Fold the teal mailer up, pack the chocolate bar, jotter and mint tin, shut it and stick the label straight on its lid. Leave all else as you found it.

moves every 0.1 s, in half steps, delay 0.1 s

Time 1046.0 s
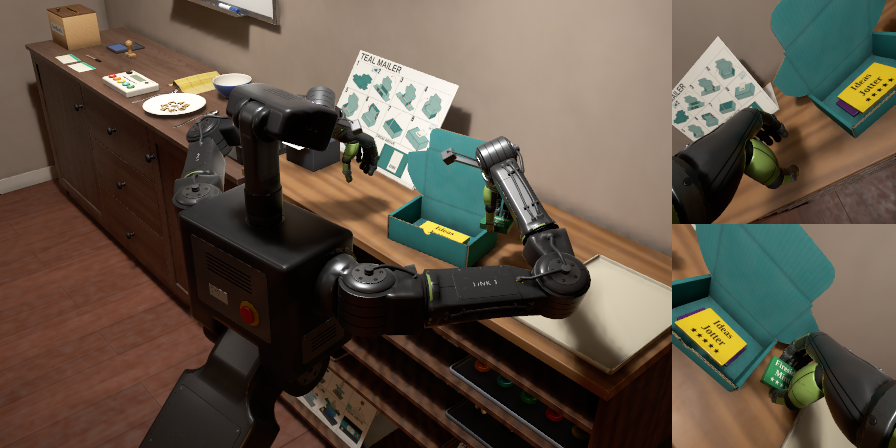C530 R581693583500600499545501589042t515518625i521574626m504574625r488574621l473570609e593672493 L515690631500600500423500436047t515484624i521422625m504422625r487421621l473420609e425668631

R422502567
R422502567
R423502569502498500500
R428502564
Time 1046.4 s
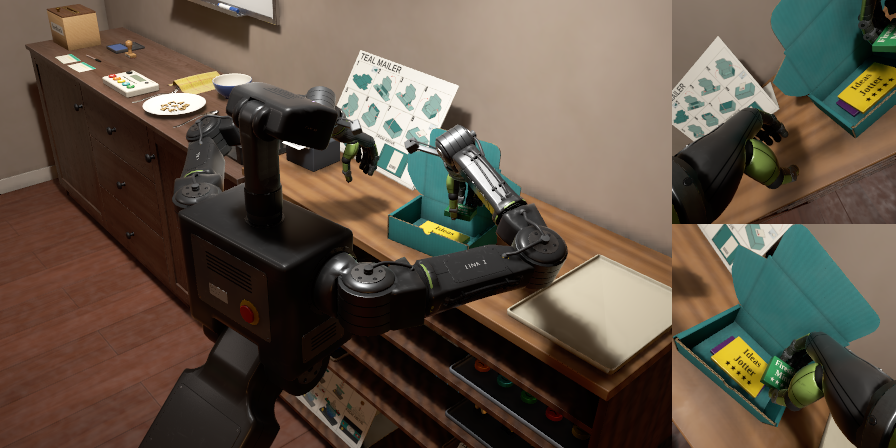C530 R564694599500600499545501589042t515518625i521574626m504574625r488574621l473570609e587671512 L515690631500600500423500436047t515484624i521422625m504422625r487421621l473420609e425668631

R457500538
Rm501495499r500499500
hold
hold
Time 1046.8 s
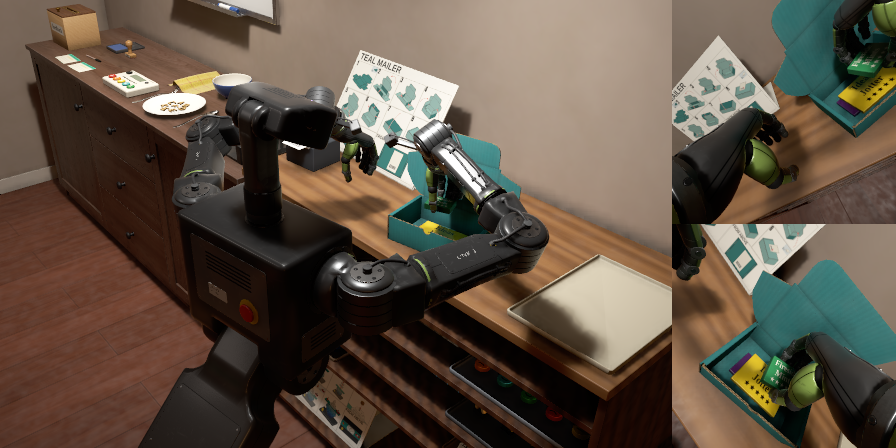C530 R558694604500600500545500589042t515518625i521574626m504574626r488574622l473570609e584670518 L515690631500600500423500436047t515484624i521422625m504422625r487421621l473420609e425668631

R499498496
hold
R500512500 L502498502497496495500
R505536503 L509498506489488486500
